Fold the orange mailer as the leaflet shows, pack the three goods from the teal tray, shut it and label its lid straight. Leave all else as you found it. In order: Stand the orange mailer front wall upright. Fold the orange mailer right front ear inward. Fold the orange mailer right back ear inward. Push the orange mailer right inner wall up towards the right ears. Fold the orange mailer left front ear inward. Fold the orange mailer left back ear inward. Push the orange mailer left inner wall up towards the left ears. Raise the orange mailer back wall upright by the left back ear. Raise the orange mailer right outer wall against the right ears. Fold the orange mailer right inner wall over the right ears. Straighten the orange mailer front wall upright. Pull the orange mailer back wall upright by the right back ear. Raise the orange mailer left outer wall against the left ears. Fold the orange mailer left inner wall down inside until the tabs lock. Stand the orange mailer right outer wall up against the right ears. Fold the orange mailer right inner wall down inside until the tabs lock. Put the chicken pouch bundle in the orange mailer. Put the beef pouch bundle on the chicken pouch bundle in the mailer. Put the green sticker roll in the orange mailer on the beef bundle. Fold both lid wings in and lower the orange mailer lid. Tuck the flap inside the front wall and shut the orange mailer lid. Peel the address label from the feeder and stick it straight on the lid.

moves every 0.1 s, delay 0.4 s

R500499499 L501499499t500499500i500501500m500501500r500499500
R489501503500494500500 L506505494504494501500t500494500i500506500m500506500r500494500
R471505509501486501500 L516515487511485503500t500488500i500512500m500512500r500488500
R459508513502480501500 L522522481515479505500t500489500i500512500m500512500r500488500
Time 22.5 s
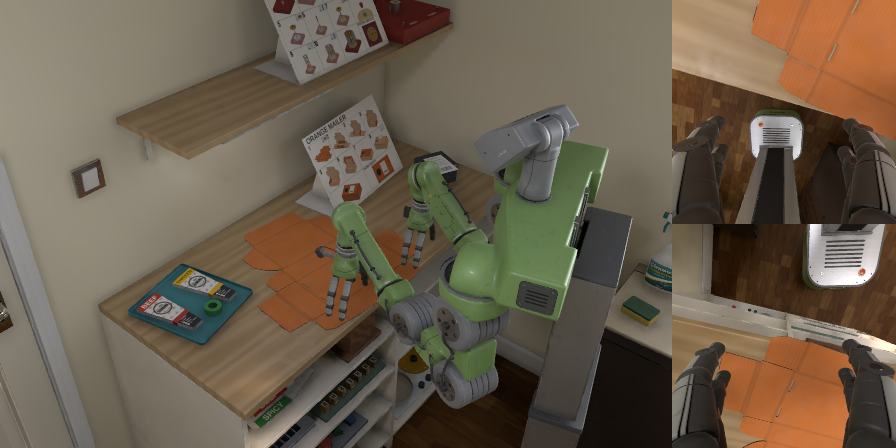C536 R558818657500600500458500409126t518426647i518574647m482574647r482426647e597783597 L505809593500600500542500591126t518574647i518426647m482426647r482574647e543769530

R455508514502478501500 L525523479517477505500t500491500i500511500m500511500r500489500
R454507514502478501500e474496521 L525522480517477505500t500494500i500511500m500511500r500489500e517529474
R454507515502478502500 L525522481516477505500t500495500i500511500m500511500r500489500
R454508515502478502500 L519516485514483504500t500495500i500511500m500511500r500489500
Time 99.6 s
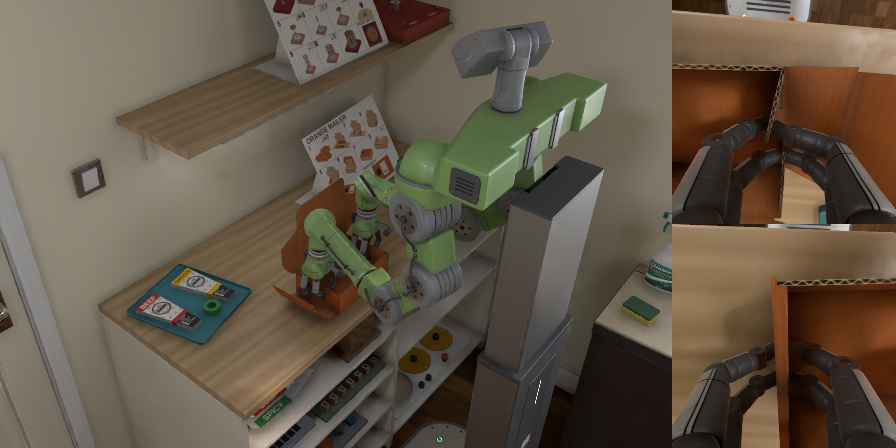C536 R519835670500600500441500419004t518489643i518509642m482509642r482489642e586774634 L484832621496600505440501420000t518492636i518478648m482493640r482507639e534781559

R500513501
R501517501t500513493i500480489m500480489
R501517501
hold
hold
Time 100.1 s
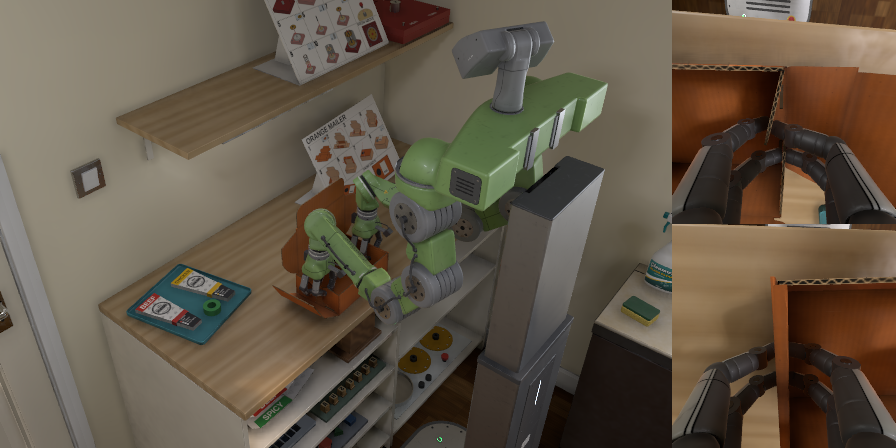C536 R519835670499600500440500420003t519490642i518509641m482509641r482490642e586775634 L484832621495600505440501420000t518492636i518478648m482493640r482507639e533781560

Rt500510496i500485494m500485494r500517492
Rt500503499i500495498m500495498r500506498
Rt500499500i500500501m500500501r500500501
Rt500499500i500501500m500501500r500499500
Rt500498500i500501500m500501500r500499500
Rt500498500i500501500m500501500r500499500
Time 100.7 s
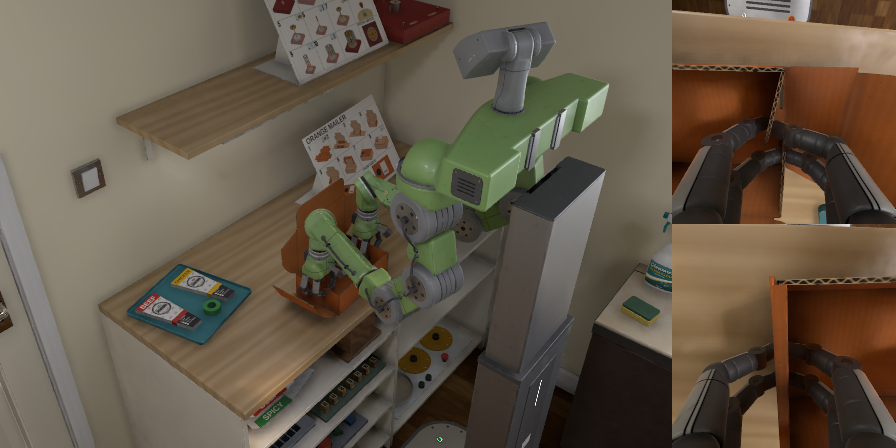C536 R519835670499600501441500420003t519489642i518509640m482509640r482489641e586775634 L484832621495600505440501420000t518492636i518478648m482493640r482507639e533781560

Rt500497500i500502500m500502500r500498500
Rt500499500r500498500
Rm500501500
hold
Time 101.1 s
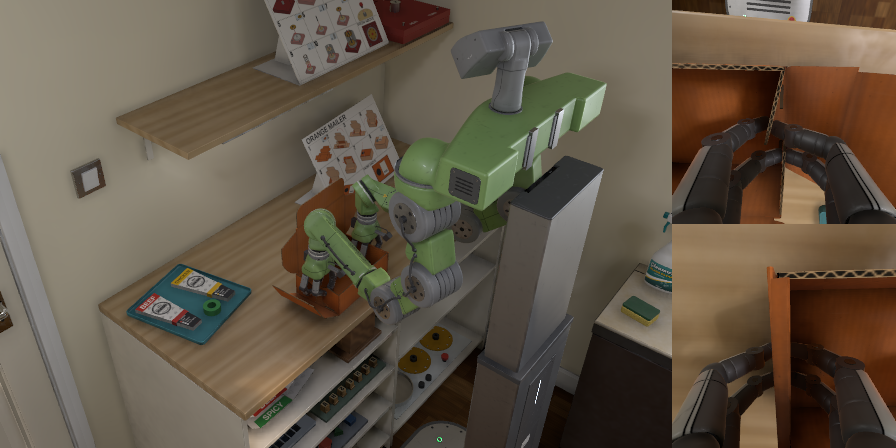C536 R519839670500600500441500419009t519487642i518512641m482511641r482487642e586776634 L484832622496600505440501420000t518492636i518478648m482493640r482507639e534782559

hold
hold
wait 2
Ri500499500
hold
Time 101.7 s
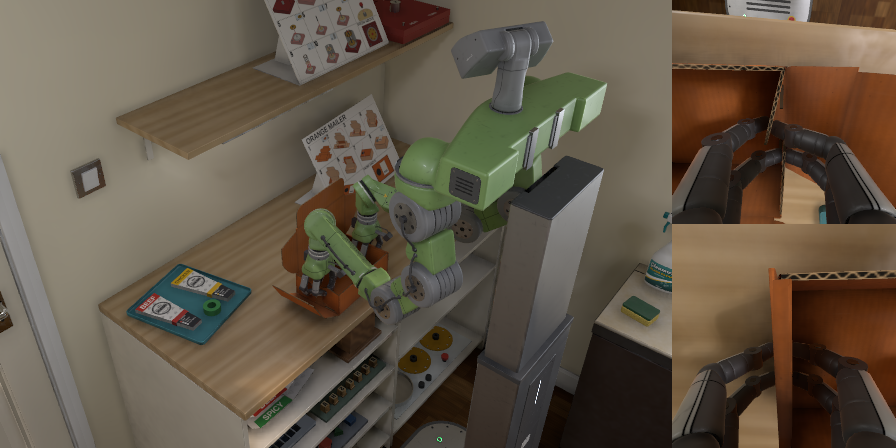C536 R519839670500600500441500419011t519486642i518513641m482513641r482485642e586776634 L484832622496600505440501420000t518492636i518478648m482493640r482507639e534782559

Rm500499500
hold
Ri500499500
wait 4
R501499500t500492502i500507502m500507502r500492502
R501498500t500485503i500517504m500518504r500485503
R500496501t500485504i500519505m500519505r500485504
R499495501t500490502i500513503m500513503r500489502
R499494500t500495501r500494501
R500493500r500497501
R500493500t500499501
R500494500t500499501
